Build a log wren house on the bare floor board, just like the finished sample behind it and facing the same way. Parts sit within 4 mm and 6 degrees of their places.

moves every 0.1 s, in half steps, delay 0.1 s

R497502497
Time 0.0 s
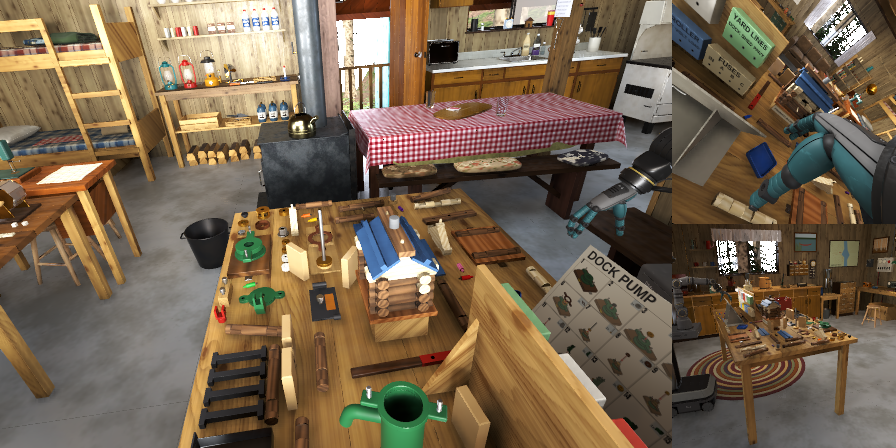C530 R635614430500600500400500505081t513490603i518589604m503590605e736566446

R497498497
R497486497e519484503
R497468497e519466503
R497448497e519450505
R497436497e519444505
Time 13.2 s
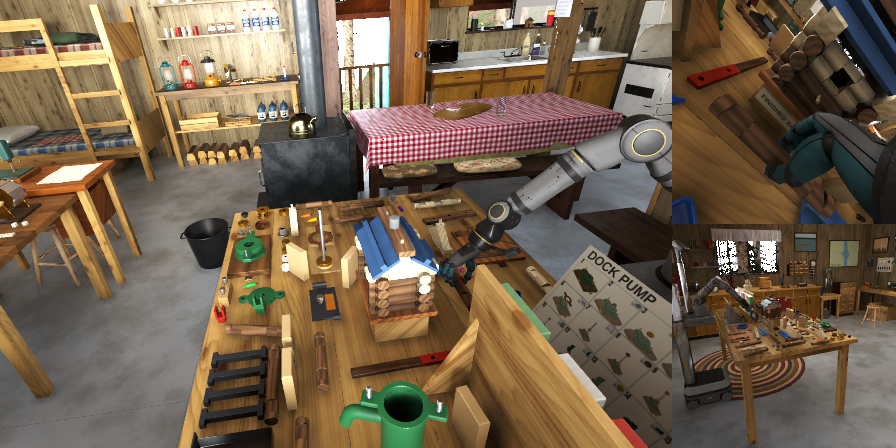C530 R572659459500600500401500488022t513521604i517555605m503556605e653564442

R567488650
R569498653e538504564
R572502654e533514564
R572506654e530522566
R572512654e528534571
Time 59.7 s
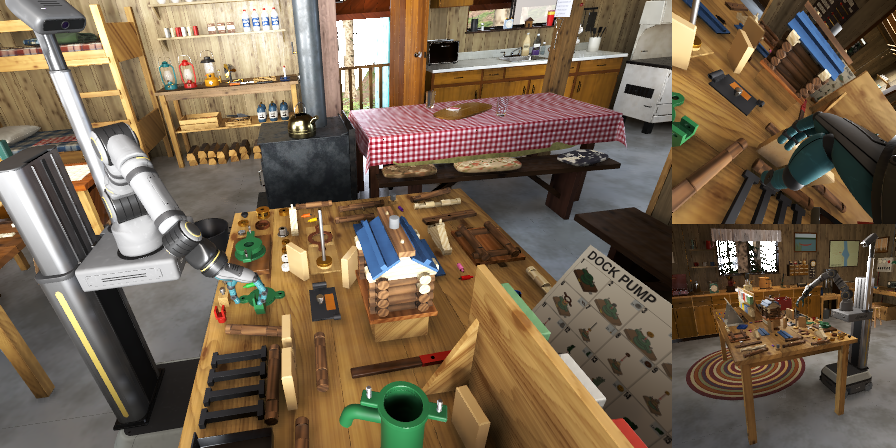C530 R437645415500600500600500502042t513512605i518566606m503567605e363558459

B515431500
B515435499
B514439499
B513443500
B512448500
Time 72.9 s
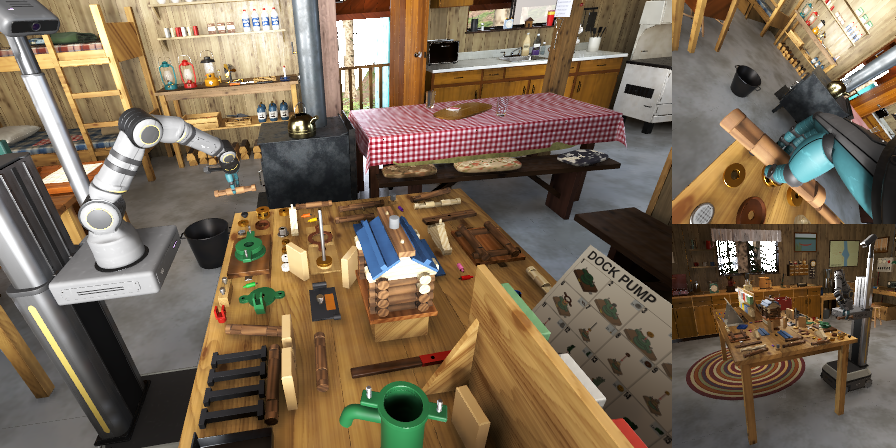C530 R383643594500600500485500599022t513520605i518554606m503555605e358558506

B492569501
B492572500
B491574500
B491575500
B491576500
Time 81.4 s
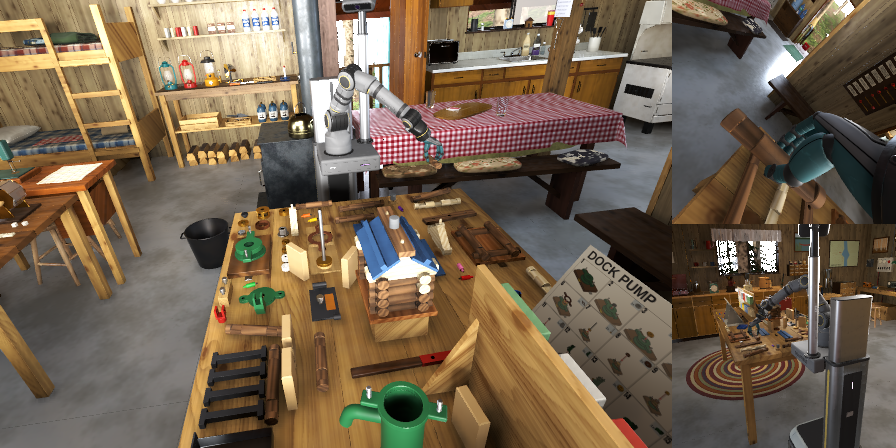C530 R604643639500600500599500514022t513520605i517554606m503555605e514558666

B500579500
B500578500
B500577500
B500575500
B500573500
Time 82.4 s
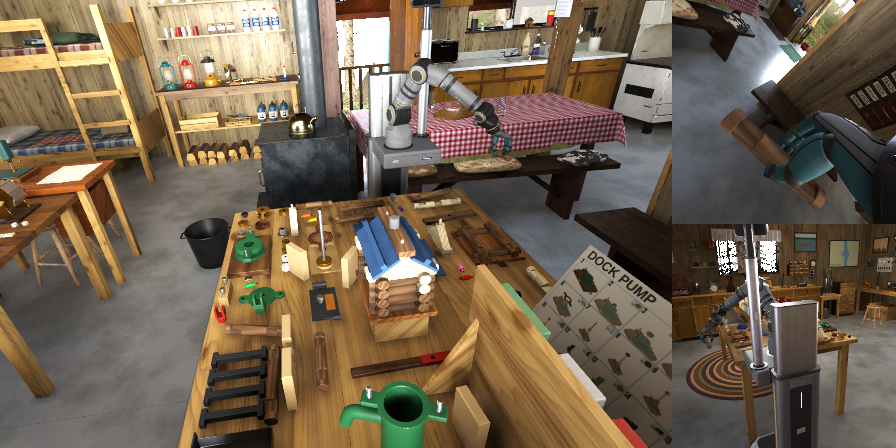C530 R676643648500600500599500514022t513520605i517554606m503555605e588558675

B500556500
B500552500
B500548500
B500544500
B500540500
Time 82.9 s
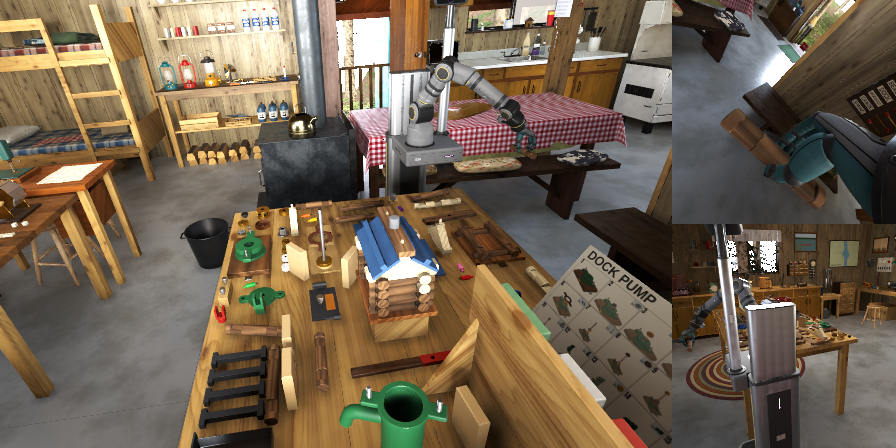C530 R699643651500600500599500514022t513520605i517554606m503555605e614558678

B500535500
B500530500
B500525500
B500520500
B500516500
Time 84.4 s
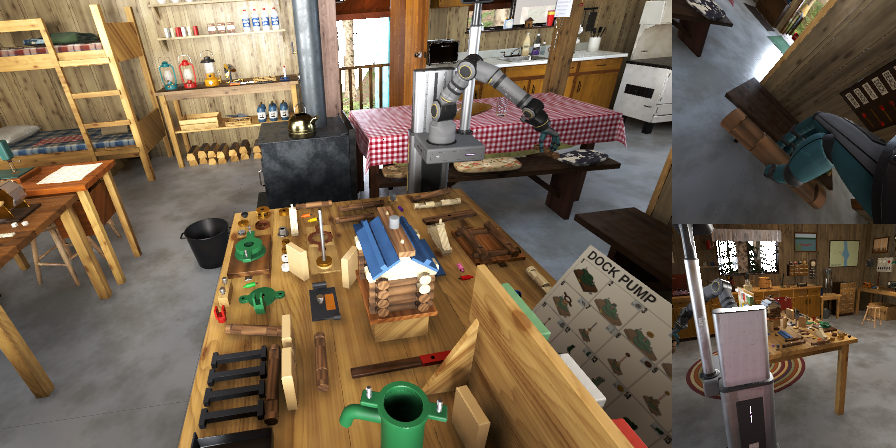C530 R718643643500600500600500502022t513520605i517554606m503555605e636558680

B502536445
B502540440
B502543434
B503546430
B504549425
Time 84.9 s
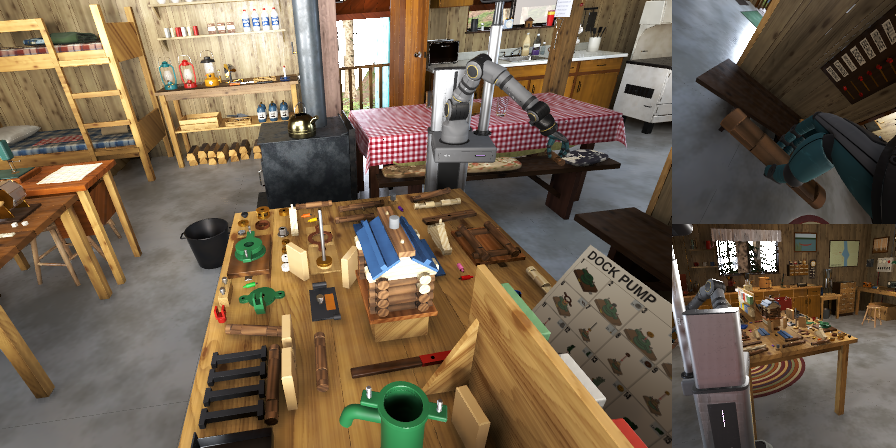C530 R717643623500600500598500481022t513519605i517554606m503555605e645558676

B504552421
B504555418
B504556415
B504557413
B505558411
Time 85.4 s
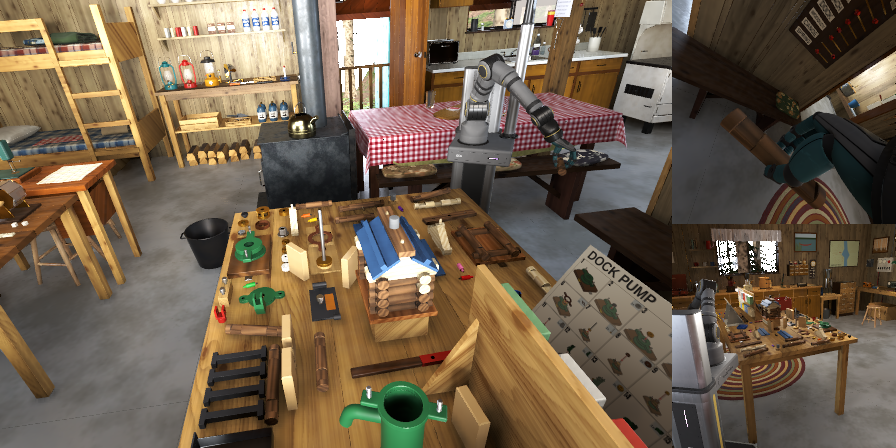C530 R708643596499600500588500453022t513519605i517554606m503555605e655558668

B505560410
B505560410
B505559410
B505558411
B504558412
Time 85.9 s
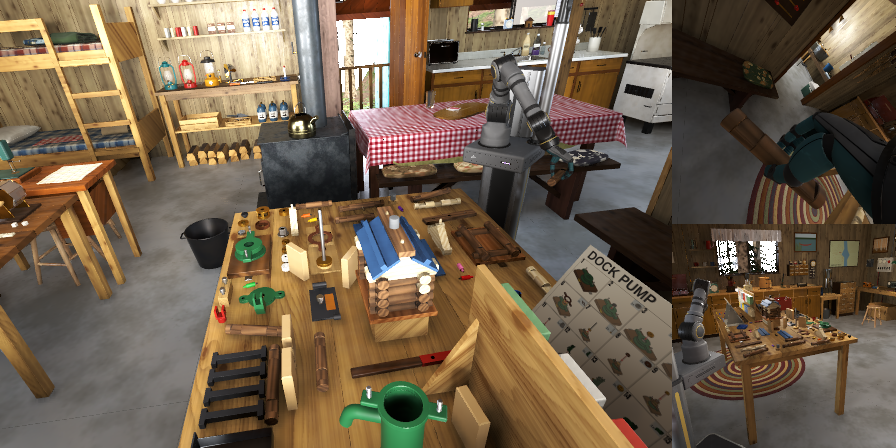C530 R691643572499600500569500428022t513519605i517554606m503555605e663558656

B504556415
B504555417
B504553420
B504550424
B503547428
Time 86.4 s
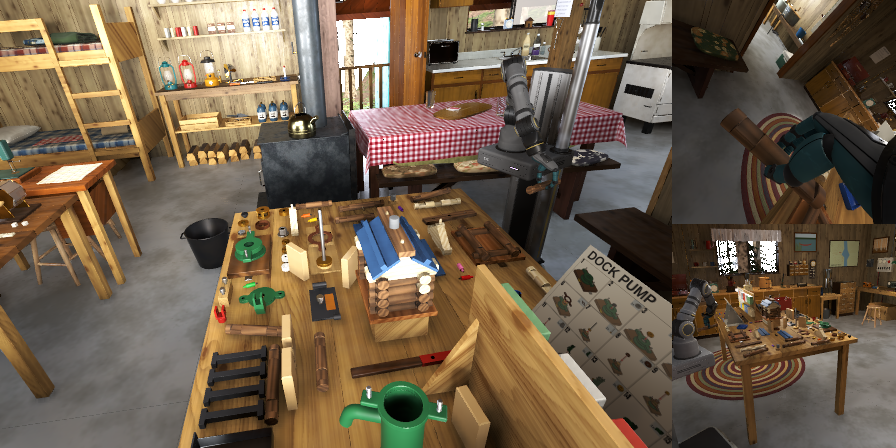C530 R669643555499600500545500411022t513519605i517554606m503555605e667558644

B503544433
B502541438
B502537444
B501533450
Rt501518495 B501529456
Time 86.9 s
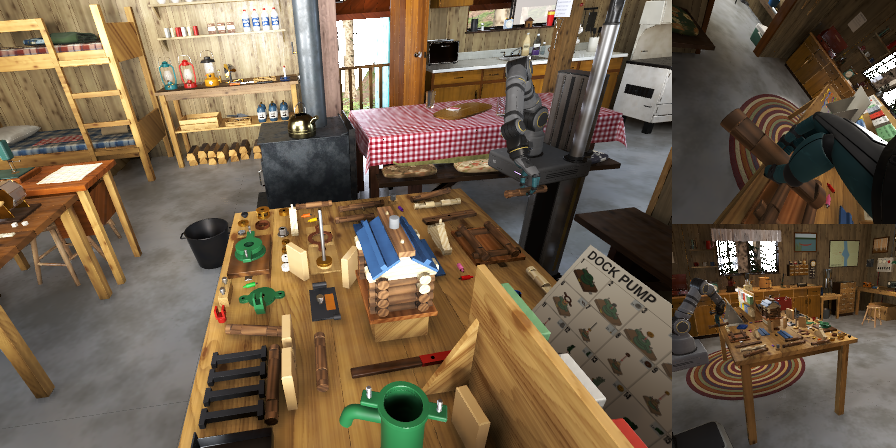C530 R649643547500600500524500403022t513519605i517554606m503555605e668558635

B501525462
B501520469
B501515477
B500511484
B500506491
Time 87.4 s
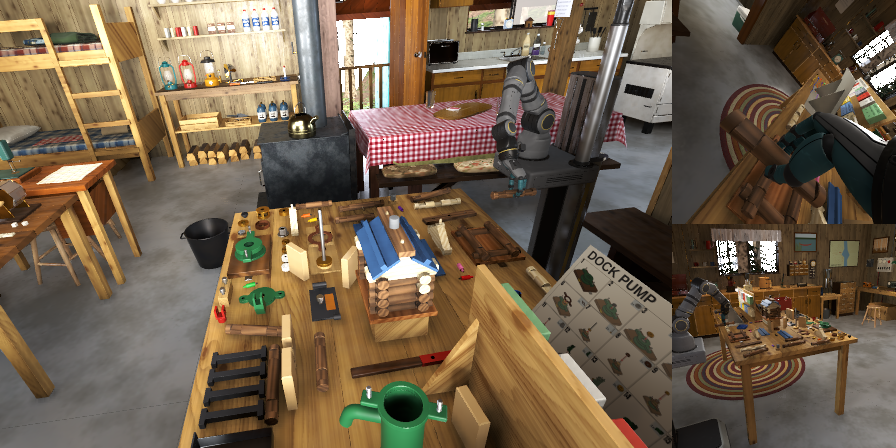C530 R641643545500600500515500401022t512520605i517553606m503555605e667558631

hold
hold
hold
hold
B501501500
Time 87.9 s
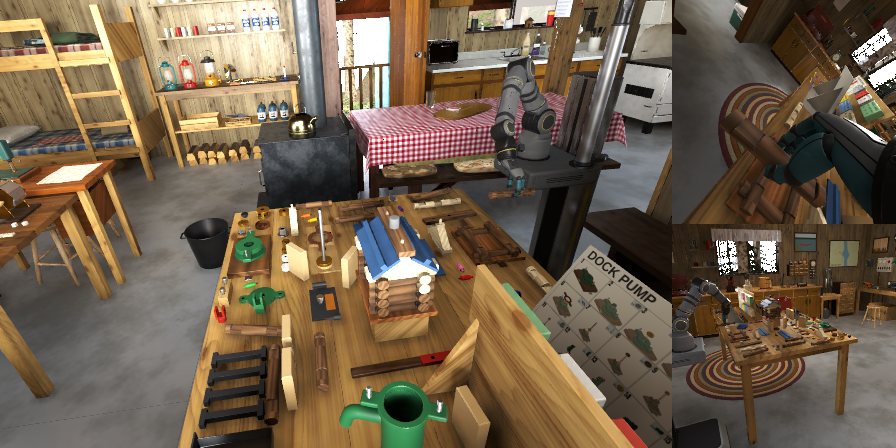C530 R640643545500600500515500401022t512520605i517553606m503555605e667558630

B505508500
B514520499
B523532498
B530541498
B531543498
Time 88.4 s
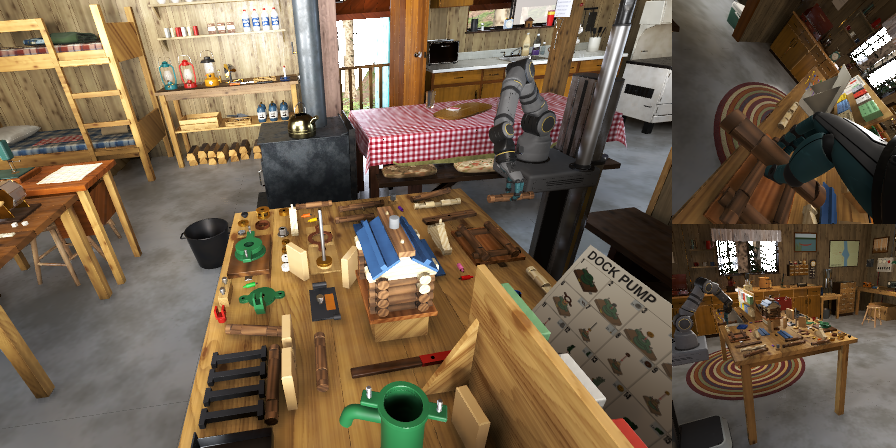C530 R632643530499600500514500401022t512520605i517553606m503555605e660558618

B527538499
B519527499
B510514499
hold
hold
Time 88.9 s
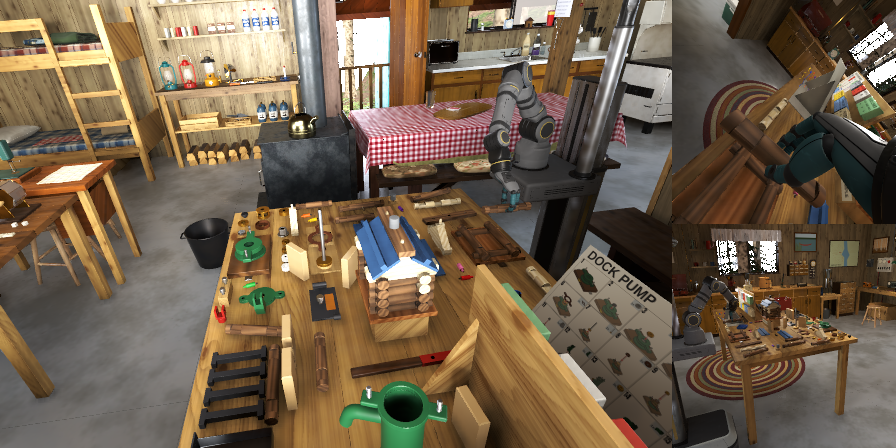C530 R626643520500600500514500401022t512520605i517553606m503555605e653558605

hold
hold
hold
Rt503518495i500487496
hold
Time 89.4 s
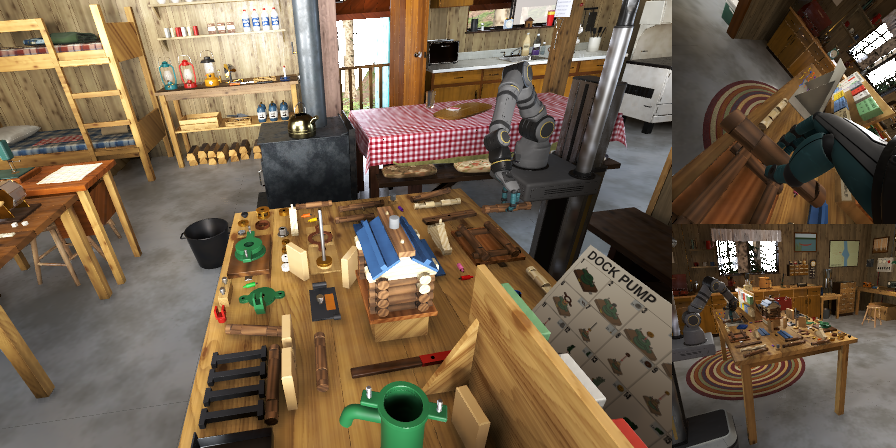C530 R626643520500600500514500401022t512520605i517553606m503555605e653558605

hold
R492512492
R485526480499502498500
R477542466498504496500
R471554458498504496500
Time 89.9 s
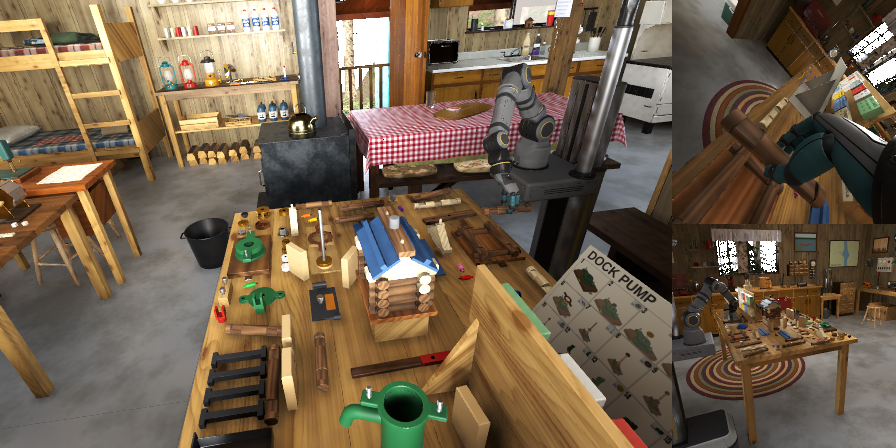C530 R625646518500600500513500401022t513520605i517554606m503555605e651560603

R469564452498504496500
R469570452498504496500
R474570459498504496500
R480564469
R489554483499502498500
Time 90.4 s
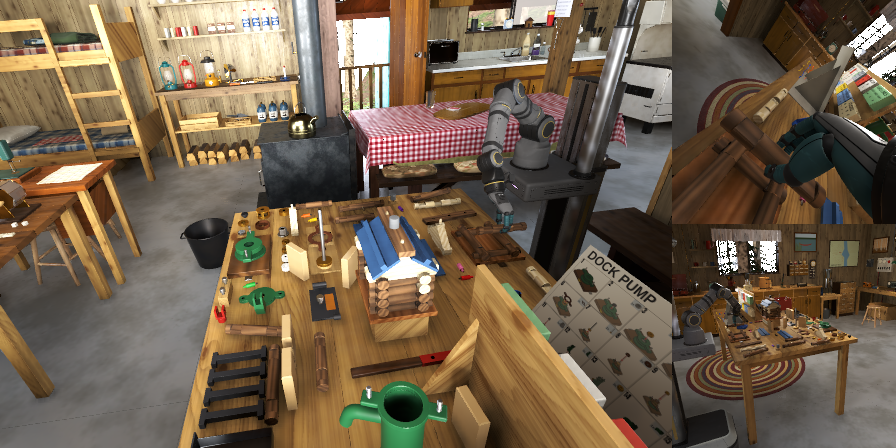C530 R619660509503600500511499401022t513520605i517554606m503555605e643573595

R494542492
R497526499
hold
hold
hold
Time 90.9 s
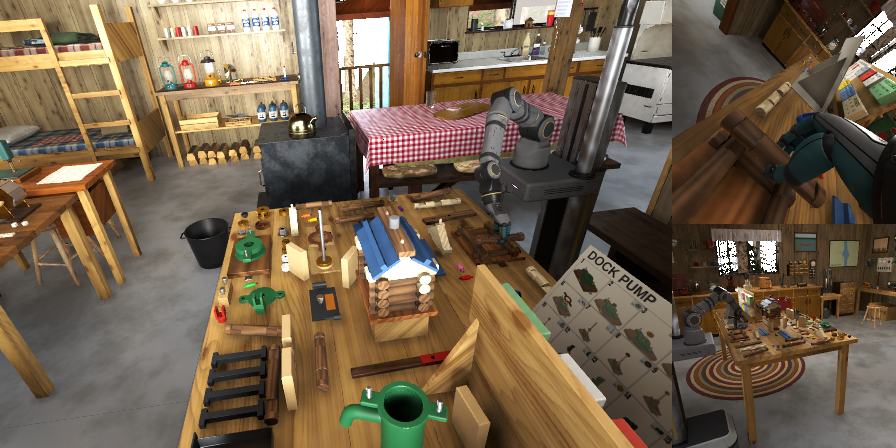C530 R619665508504600500510499401022t513520605i517554606m503555605e641577593

hold
R498510501
R498520501500498500500
R496528502499496498500
R496528502
R498526501
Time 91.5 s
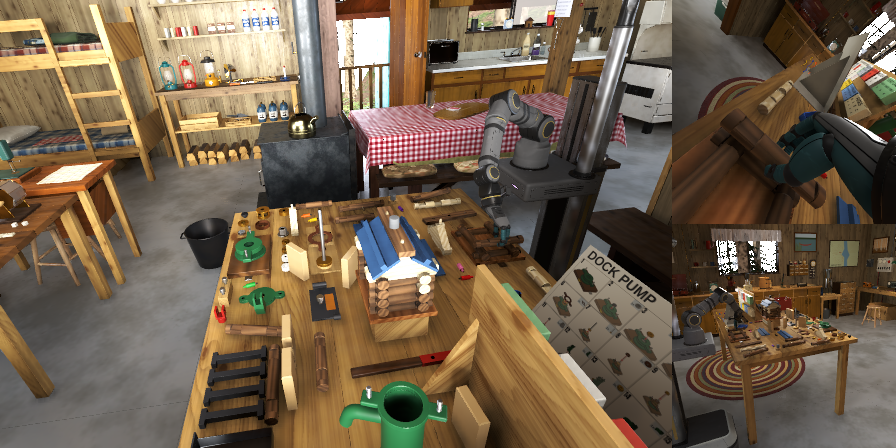C530 R618669508504600500512499401022t513520605i517554606m503555605e640580592

R498522501
R498518501
R499514503
R499510503
hold
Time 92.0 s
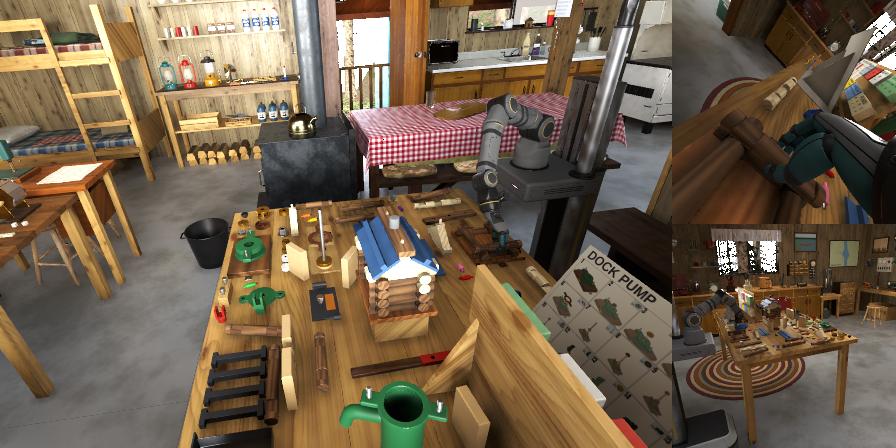C530 R618673508504600499512499401022t513520605i517554606m503555605e639582592

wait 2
Rt501509498i500493498m500498499
Rt499500500i500499500m500500501
Rt500499500i500501500m500501500
Rt500499500i500502500m500502500
R499502503t500498500i500502500m500503500
Rt500498500i500503500m500503500
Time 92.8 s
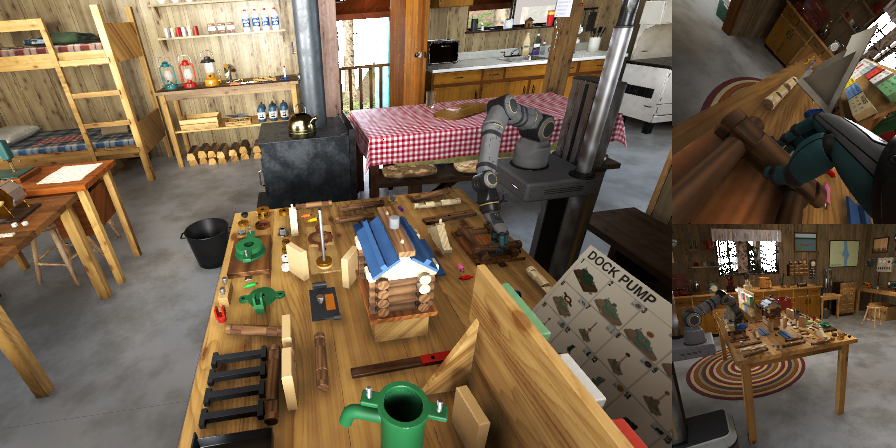C530 R618673508504600499512499401027t513517605i518556606m503557605e639583592

Rt500493500i500511499m500508500
Ri500511499m500508500
Rt500496500i500508499
R501498502
hold
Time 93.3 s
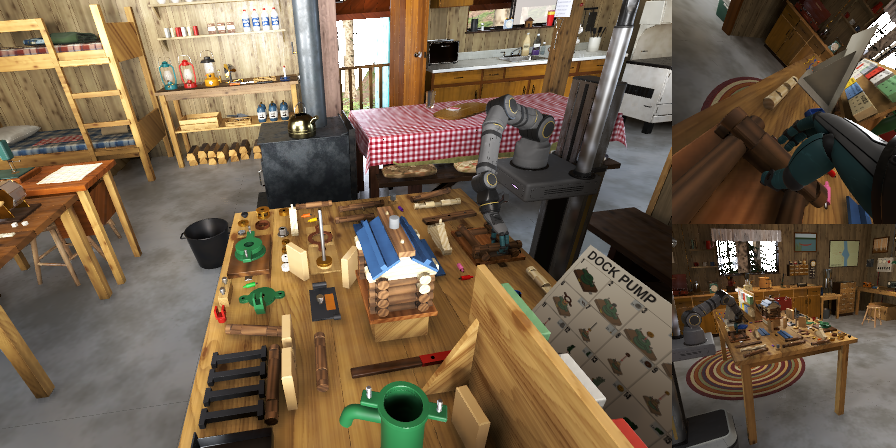C530 R618674508504600499512499401043t512511605i518567605m503566605e638583592

hold
R499486503t500501500i500499500
R499466503
R496446517500502500500
R493436540500508500500
R486438575500518500500
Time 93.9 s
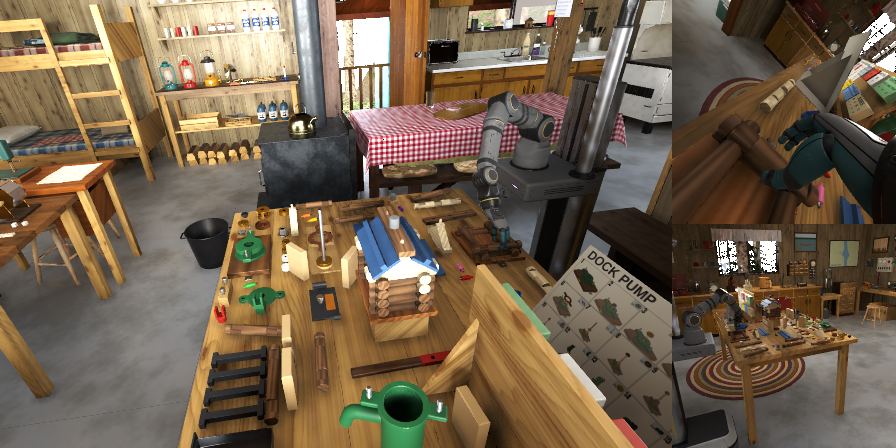C530 R618666511504600499510499400041t512512605i518566605m503566605e640578594

R480450608500526500500
R474464635500532500500
R467474653502536499500
R459480660503540501500
R452482664503540501500
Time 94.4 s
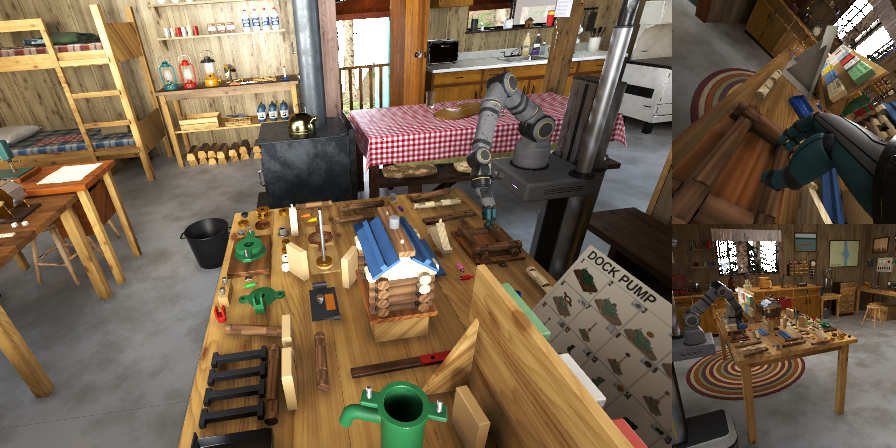C530 R612659537503600498487499401041t512512605i518566605m503566605e643564613

R447484661503540501500
R439486660502540499500
R437486659502540499500e538472575
R436486657502540499500
R439486658502538499500
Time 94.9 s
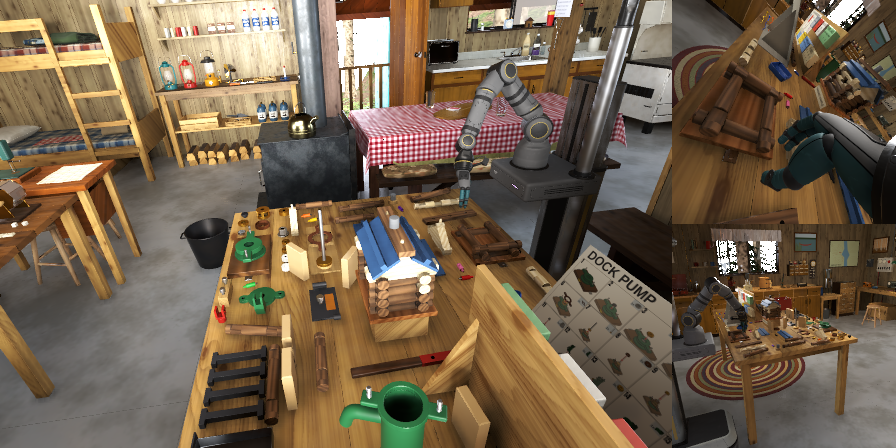C530 R600656568502600498461499408041t512512605i518566605m503566605e650557630

R439486658503536501500
R442486661503536501500
R448486661501536502500
R456486664501536502500
R465486664500536500500
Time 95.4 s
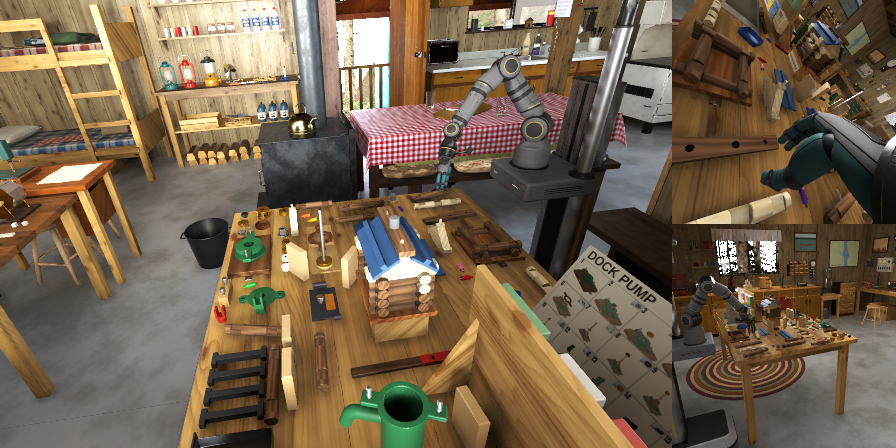C530 R591654596501600498441499419041t512512605i518566605m503566605e657555641

R475484667502536499500
R486484667502538499500
R493484668503538501500
R502486669503540501500
R506484669502540499500
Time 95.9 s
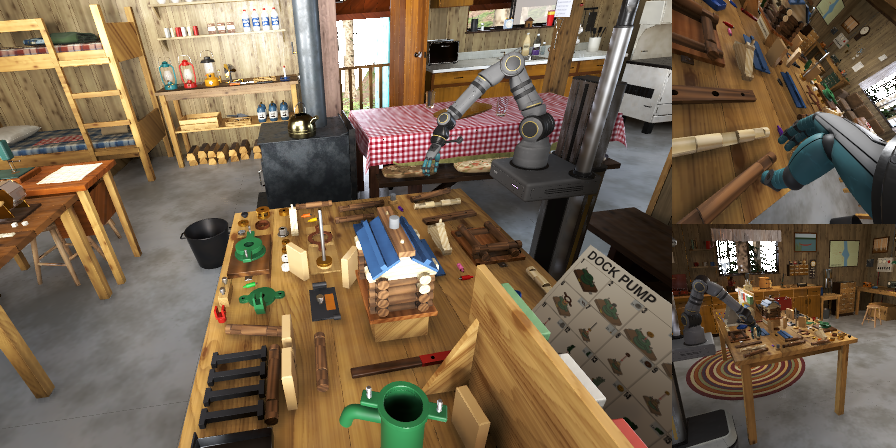C530 R588651632501600499421500439041t512512605i518566605m503566605e665554648

R512484668502542499500
R512482668502542499500
R510482667503544501500
R501484667503544501500
R494484665503544501500
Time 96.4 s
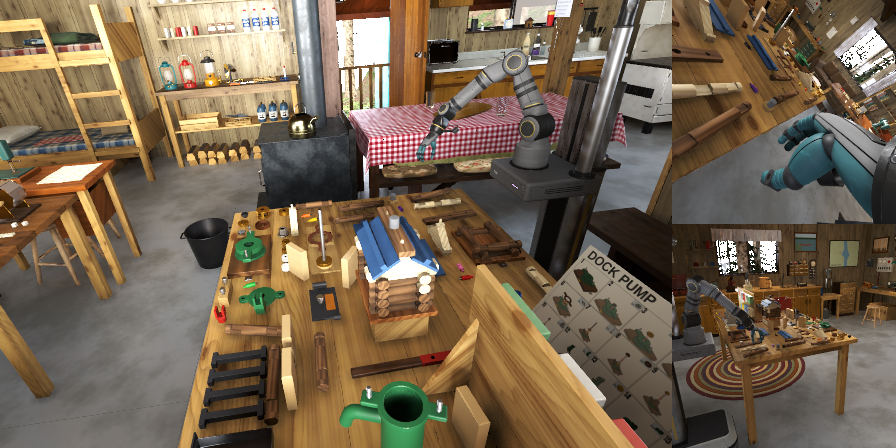C530 R589647665500600499407500464041t512512605i518566605m503566605e670554652

R486486658502540499500
R483486644502536499500
R479488626502530499500
R482490605502526499500
R485492578503520501500
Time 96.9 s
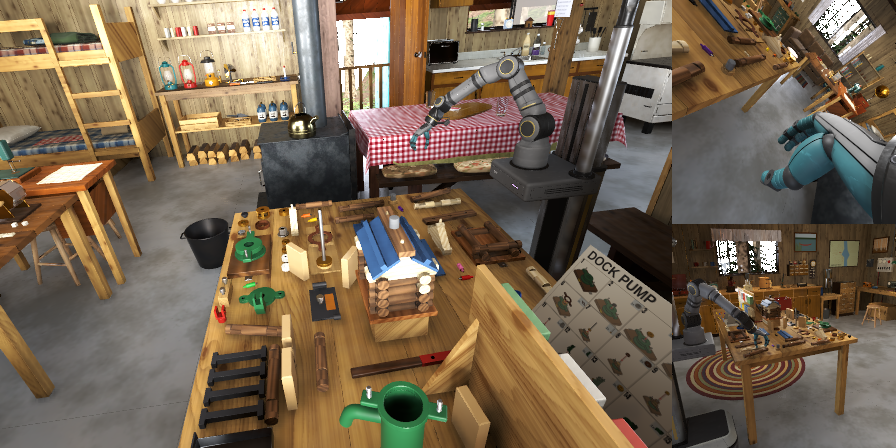C530 R586645691501600500401501485041t512512605i518566605m503566605e667559658

R492496547
hold
hold
hold
hold
hold
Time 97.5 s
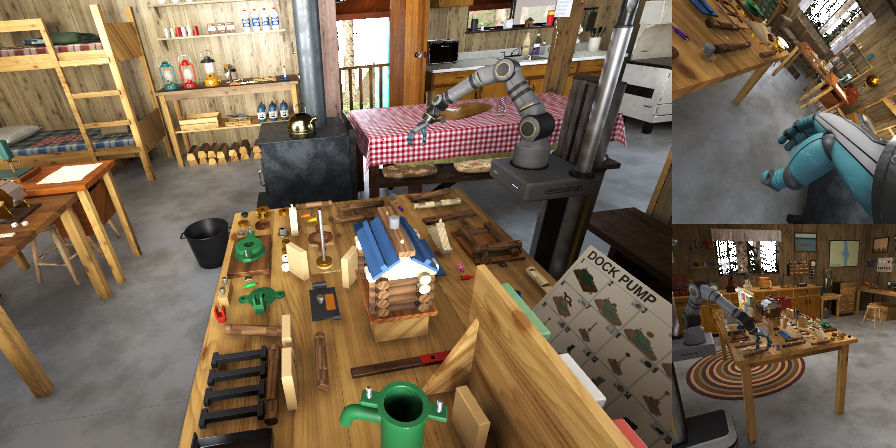C530 R586645696500600501401500489041t512512605i518566605m503566605e666560660

hold
R499498498
R498498496
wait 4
B498497500
B492487500
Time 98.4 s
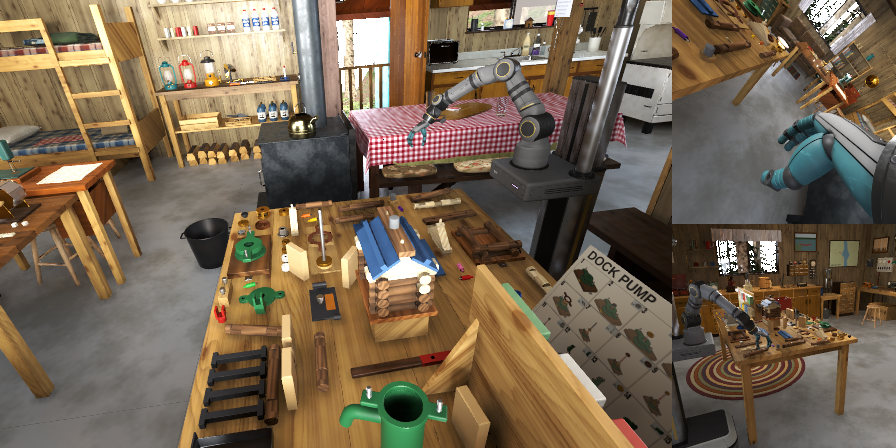C530 R585644695500600501401500489041t512512605i518566605m503566605e666560660

B484474500
B476462500
B470454500
B468451500
B470453500
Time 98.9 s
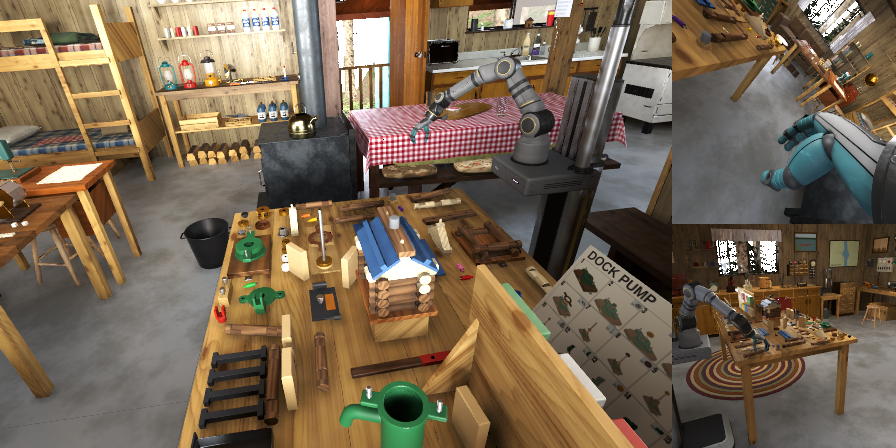C530 R594644713500600501401500489041t512512605i518566605m503566605e676560680

B475460500
B482470500
B490484500
B497494502
B500496508
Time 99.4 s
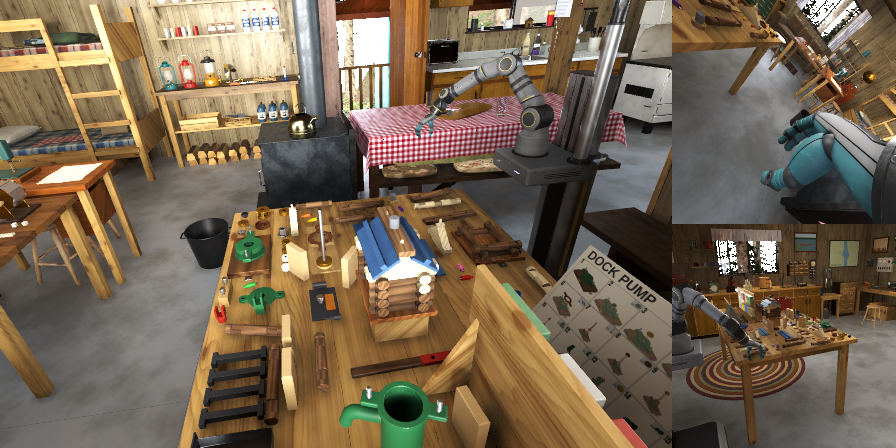C530 R602645730500600500401500489041t512512605i518566605m503566605e682560694

B501492515
B500486522
B500481528
B501477535
B501474542
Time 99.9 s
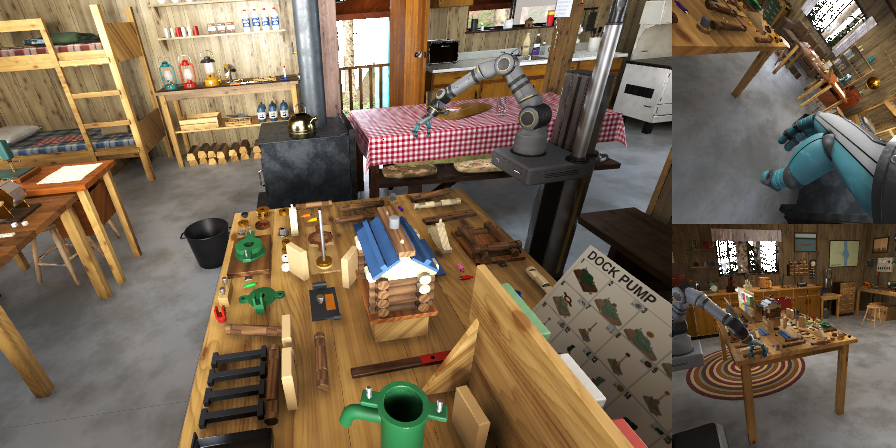C530 R595644727500600501402500481041t512512605i518566605m503566605e678560698

B501470549
B502465555
B503461561
B503458566
B502456571
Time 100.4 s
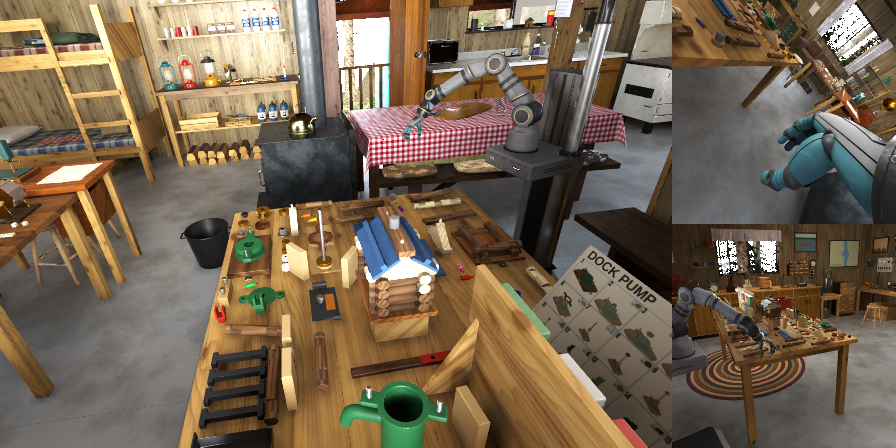C530 R580644718500600501408500462041t512512605i518566605m503566605e667560706

B503453575
B503450579
B504448582
B504446585
B505445587
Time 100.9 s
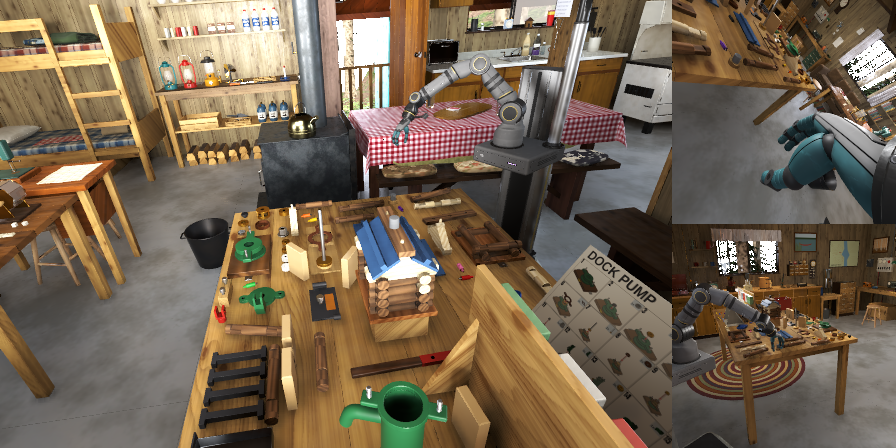C530 R562644701500600501422500437041t512512605i518566605m503566605e649560714

B505444589
B505443590
B504443590
B504443590
B505444590
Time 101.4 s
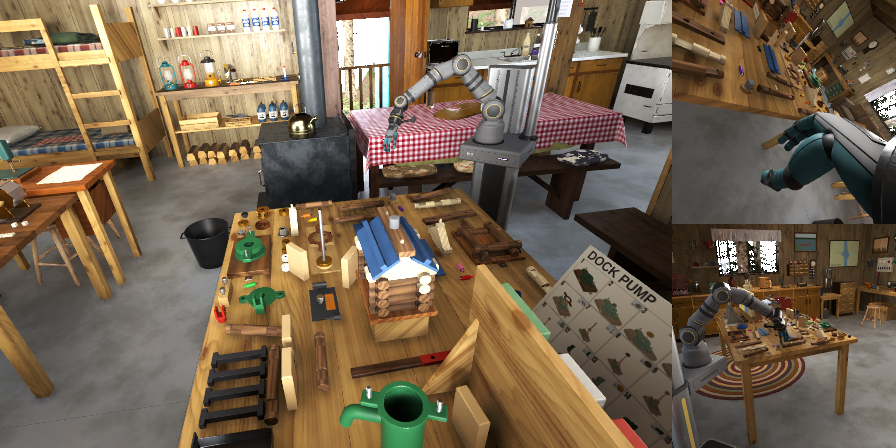C530 R549644677500600500446500416041t512512605i518566605m503566605e627560717

B505444588
B504446586
B504447584
B504449581
B504451577
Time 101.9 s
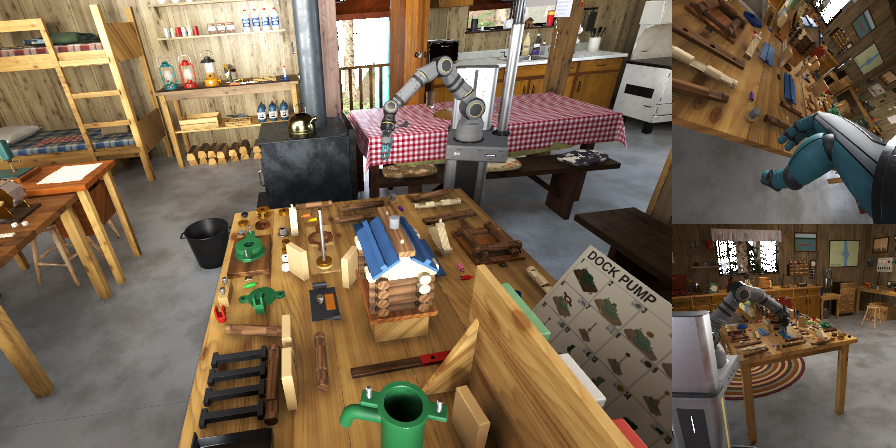C530 R544644654499600500471500404041t512512605i518566605m503566605e607560713

B503454573
B503457569
B502460564
B502463558
B501467552
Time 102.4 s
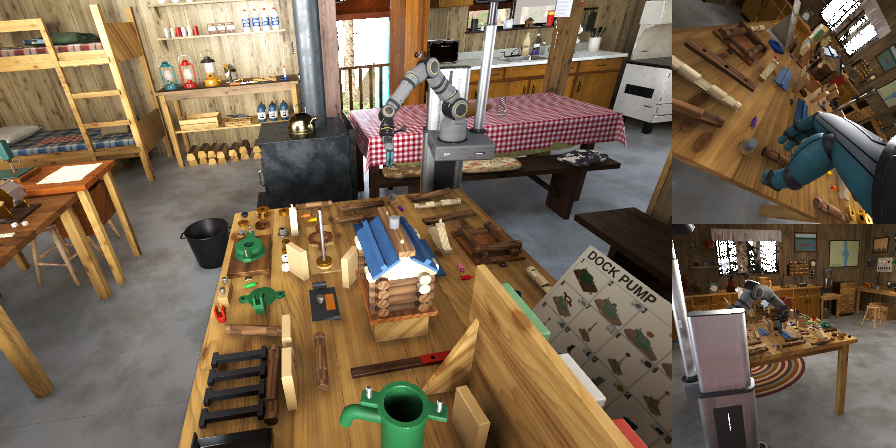C530 R545644631499600500497500400041t512512605i518566605m503566605e592560705

B501471546
R502500499 B501475540
B501479533
B501483526
B500488519
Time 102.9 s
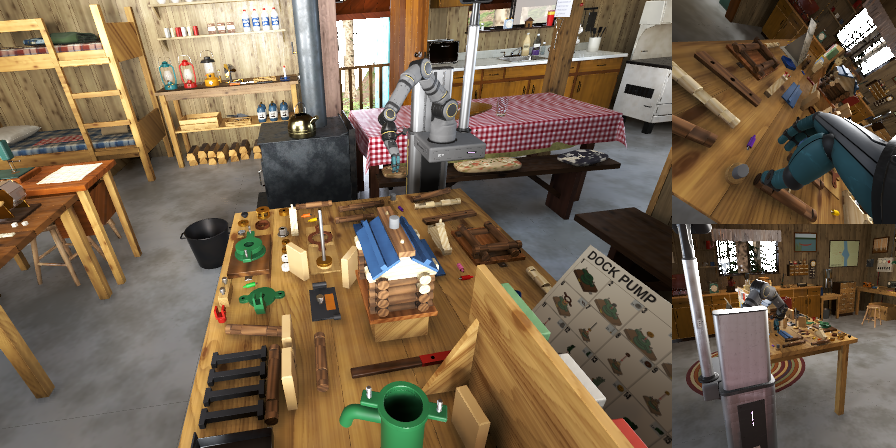C530 R548645619499600500510500401041t512512605i518566605m503566605e584560700

B500493512
hold
hold
hold
hold
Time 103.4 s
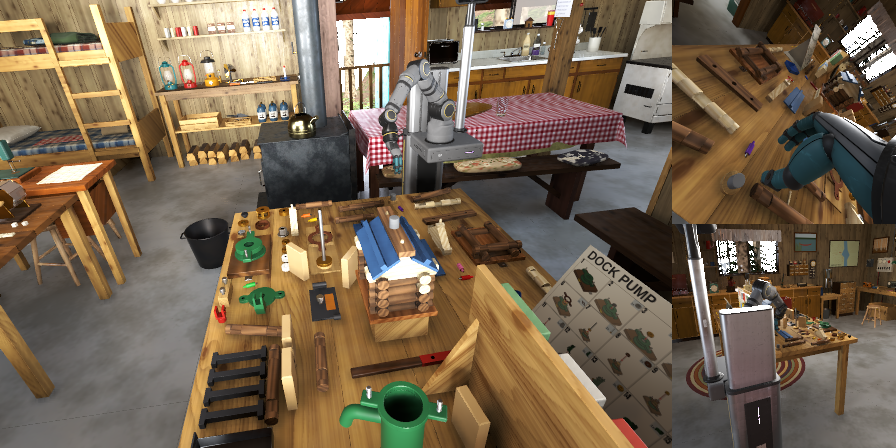C530 R549645618499600500513500401041t512512605i518566605m503566605e583560699

hold
B502496500
B507486499
B514471498
B520458497
B525450497
